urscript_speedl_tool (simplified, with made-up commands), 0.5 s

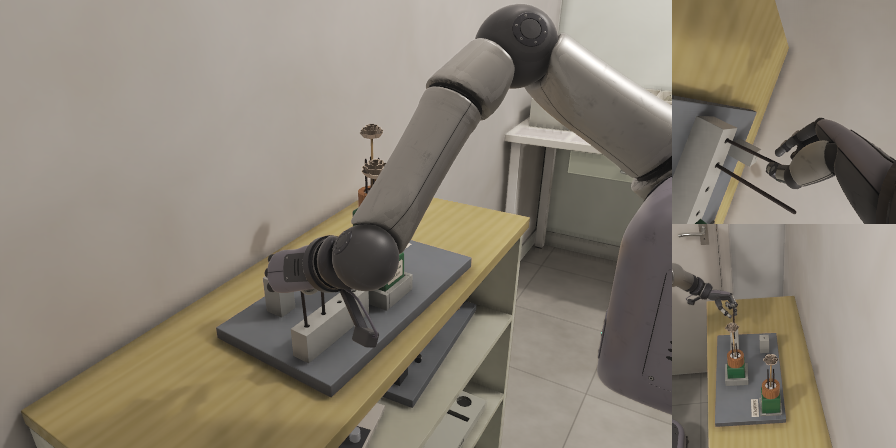R -70 397 650, 6 59 81, -100 0 7, 4, tips 12 27 104, 13 51 105, 5 37 62, -8 34 56. Base. Camera 548, -2 43 90, 100 5 0

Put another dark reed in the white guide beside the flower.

speedl(in_tool([0.000, -0.002, 0.002, 0.00, 0.00, 0.00]), a=5)
rq_move(241)
set_thumb([0.000, 0.000, 0.000])
set_index([0.000, 0.000, 0.000])
set_middle([0.000, 0.000, 0.000])
set_ring([0.000, 0.000, 0.000])
set_base([0.000, 0.000, 0.000])
